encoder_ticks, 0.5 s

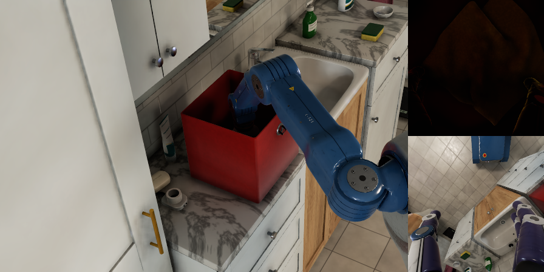R joints 161 0 85 0 -75 -90, 545 -225 383, 0 0 -100, 0 100 0, 126, tips 0 -75 146, 12 74 147, -12 74 147. L joints 111 13 68 -7 -41 88, 631 328 8, 1 0 -100, 9 -100 0, 126, tips 0 92 133, 12 -92 135, -12 -91 135. Torso joints 777. Camera -574 575 1126, 77 -8 -63, -18 -98 -10
3879,2048,3013,2048,1193,1024,126,0,-75,146,12,74,147,-12,74,147,3315,2192,2826,1973,1581,3051,126,0,92,133,12,-92,135,-12,-91,135,777

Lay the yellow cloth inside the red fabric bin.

3877,2047,3010,2049,1192,1024,126,0,-75,146,12,74,147,-12,74,147,3298,2189,2814,1972,1582,3053,126,0,104,124,12,-104,127,-12,-104,127,776
